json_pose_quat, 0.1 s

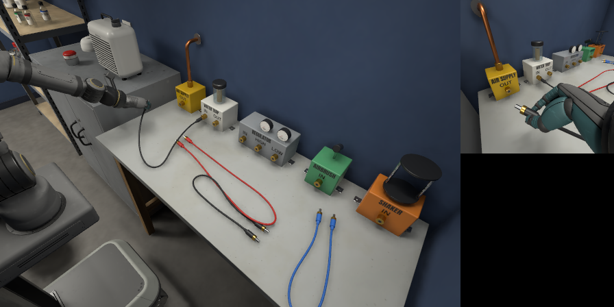R 537 126 109, 54 43 -72, 55 -83 -8, 2, tips 14 29 104, 14 51 106, 5 37 53. Base. Camera 123 -667 651, 56 46 -69, 66 -75 3
{"arm": {"position": [0.537, 0.126, 0.109], "rotation": [0.144, -0.893, -0.252, -0.344], "gripper": 0.002, "thumb": [0.014, 0.029, 0.104], "index": [0.014, 0.051, 0.106], "middle": [0.005, 0.037, 0.053]}, "base": [0.000, 0.000, 0.000]}

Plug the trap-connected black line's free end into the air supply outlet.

{"arm": {"position": [0.581, 0.126, 0.077], "rotation": [0.136, -0.916, -0.146, -0.349], "gripper": 0.000, "thumb": [0.016, 0.051, 0.095], "index": [0.018, 0.028, 0.096], "middle": [0.005, 0.038, 0.053]}}
